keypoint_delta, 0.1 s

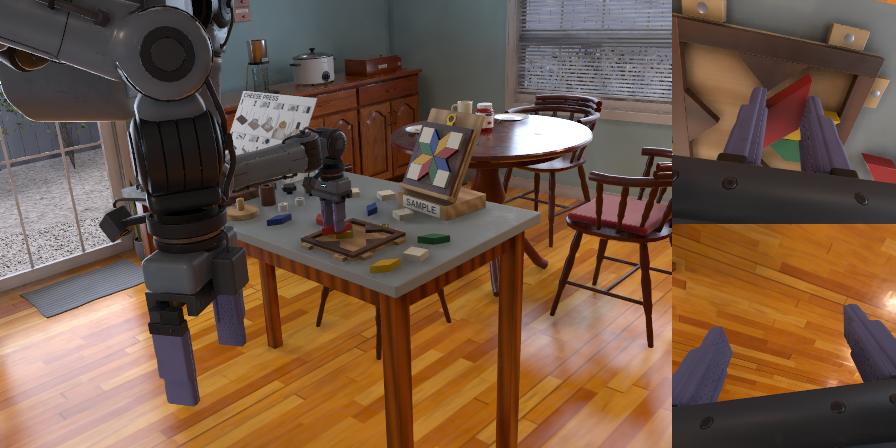R -144 327 549, 0 100 0, 28 0 96, 94. L -41 550 1536, 0 100 0, -69 0 72, 30. Base. Camera 607, -2 34 94, 100 7 0

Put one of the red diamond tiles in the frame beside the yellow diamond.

R500500500 L500502500521501479479501522 B500500500
